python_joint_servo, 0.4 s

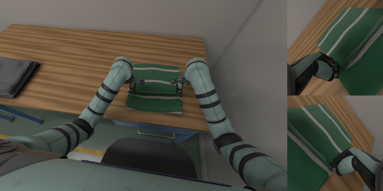R joints 31 12 -20 104 67 -137 80, 447 -121 859, -36 -3 -93, 93 7 -36, 0, tips 15 37 103, 17 49 106, 3 41 102. L joints 27 11 -20 109 66 -141 86, 427 124 854, -36 0 -93, -93 -1 36, 0, tips 12 -37 102, 20 -49 105, 3 -47 104. Torso joints 273. Base. Head 8 55. Camera 111 10 1383, 49 8 -87, 14 -99 -1
right.servo_j([0.540, 0.212, -0.343, 1.822, 1.166, -2.393, 1.391])
right.gripper.move(0.000)
right.move_thumb(0.015, 0.037, 0.103)
right.move_index(0.017, 0.049, 0.106)
right.move_middle(0.003, 0.041, 0.102)
left.servo_j([0.471, 0.191, -0.344, 1.897, 1.144, -2.457, 1.494])
left.gripper.move(0.000)
left.move_thumb(0.012, -0.037, 0.102)
left.move_index(0.020, -0.049, 0.105)
left.move_middle(0.003, -0.047, 0.104)
torso.move(0.273)
base.move(0.000, 0.000, 0.000)
head.move(0.140, 0.962)

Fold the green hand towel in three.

right.servo_j([0.632, 0.243, -0.370, 1.637, 1.258, -2.359, 1.383])
right.move_thumb(0.017, 0.063, 0.088)
right.move_index(0.017, 0.027, 0.095)
right.move_middle(0.004, 0.038, 0.100)
left.servo_j([0.547, 0.221, -0.353, 1.746, 1.263, -2.460, 1.527])
left.move_thumb(0.016, -0.061, 0.088)
left.move_index(0.016, -0.029, 0.095)
left.move_middle(0.004, -0.037, 0.100)
